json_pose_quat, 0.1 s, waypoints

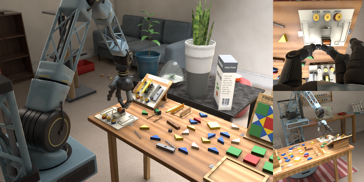R 636 255 94, 2 4 -100, 7 100 5, 14, tips 0 -20 176, 30 105 171, 0 17 178, -30 106 170. Base. Camera -212 -713 754, 64 65 -41, 71 -71 -2
{"arm": {"position": [0.636, 0.255, 0.094], "rotation": [0.007, 0.033, 0.999, 0.022], "gripper": 0.014, "thumb": [0.000, -0.020, 0.176], "index": [0.030, 0.105, 0.171], "middle": [0.000, 0.017, 0.178], "ring": [-0.030, 0.106, 0.170]}, "base": [0.000, 0.000, 0.000]}

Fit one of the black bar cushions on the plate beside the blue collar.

{"arm": {"position": [0.574, 0.231, 0.049], "rotation": [0.001, 0.007, 1.000, 0.020], "gripper": 0.000, "thumb": [0.000, -0.015, 0.174], "middle": [0.000, 0.011, 0.175], "ring": [-0.030, 0.107, 0.170]}}
